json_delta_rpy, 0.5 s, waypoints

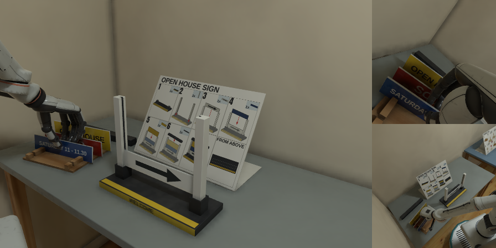R 366 468 64, 9 5 -99, 85 52 10, 13, tips 21 49 176, 30 84 178, 5 84 177, -18 85 173, -39 88 155. Base. Camera 161 -524 467, 56 76 -34, 81 -59 2

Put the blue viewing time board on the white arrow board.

{"arm": {"position": {"x": 0.1, "y": -0.1, "z": -5.9}, "rotation": {"roll": -0.3, "pitch": -0.3, "yaw": -0.4}, "thumb": {"thumb_x": -0.1, "thumb_y": 0.2, "thumb_z": 0.0}, "index": {"index_x": 0.0, "index_y": 0.8, "index_z": 0.0}, "middle": {"middle_x": 0.0, "middle_y": 0.1, "middle_z": 0.0}, "ring": {"ring_x": 0.0, "ring_y": -0.4, "ring_z": -0.1}, "little": {"little_x": 0.1, "little_y": 0.4, "little_z": 0.0}}, "base": {"forward": -0.1, "left": 0.0, "turn_left": 0.0}}
